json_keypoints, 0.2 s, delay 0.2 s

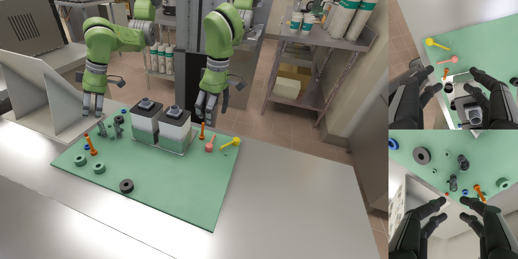R 513 -234 954, 21 -28 -94, 80 60 0, 25, tips 18 -21 147, 18 20 147, -18 20 147, -18 -21 147. L 450 172 993, 0 -1 -100, 93 -38 0, 71, tips 18 40 150, 18 -47 152, -18 -30 147, -18 30 146. Base. Camera 965 235 1353, -75 -17 -64, -25 97 4
{"right": {"points": [488.0, -200.4, 1066.8, 495.0, -247.4, 954.4, 531.0, -220.4, 954.3], "thumb": [18.5, -20.6, 146.8], "index": [18.4, 20.3, 146.6], "middle": [-18.4, 20.3, 146.7], "ring": [-18.4, -20.6, 146.8]}, "left": {"points": [450.0, 173.1, 1113.3, 492.2, 155.4, 993.5, 408.3, 189.5, 993.1], "thumb": [18.2, 39.6, 150.1], "index": [18.4, -46.9, 152.3], "middle": [-18.4, -29.6, 146.9], "ring": [-18.4, 29.5, 146.4]}, "base": [0.0, 0.0, 0.000]}

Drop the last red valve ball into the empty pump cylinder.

{"right": {"points": [519.4, -224.1, 1024.5, 508.5, -273.3, 913.2, 552.6, -261.7, 913.1], "thumb": [18.4, -20.6, 147.1], "index": [18.4, 20.9, 147.0], "middle": [-18.4, 20.6, 146.8], "ring": [-18.4, -21.2, 147.0]}, "left": {"points": [450.1, 172.2, 1113.3, 488.9, 156.2, 993.4, 411.7, 187.5, 993.2], "thumb": [18.2, 33.2, 148.5], "index": [18.4, -45.5, 152.4], "middle": [-18.4, -29.4, 146.9], "ring": [-18.4, 29.1, 146.8]}, "base": [0.0, -0.1, 0.000]}
